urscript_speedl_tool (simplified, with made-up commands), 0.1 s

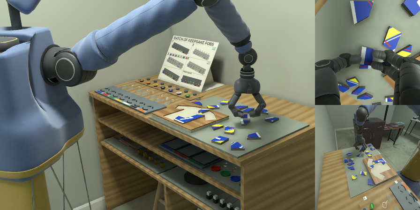R 343 655 1642, -2 100 0, -99 -2 11, 23, tips 0 -25 159, 15 20 160, -15 20 160. Base. Camera 1579, -2 33 94, 100 7 0

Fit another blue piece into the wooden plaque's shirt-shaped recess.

speedl(in_tool([-0.051, 0.193, 0.005, 0.04, -0.04, 1.51]), a=5)
rq_move(241)
set_thumb([0.000, 0.000, 0.000])
set_index([0.000, 0.000, 0.000])
set_middle([0.000, 0.000, 0.000])
set_base([0.000, 0.000, 0.00])
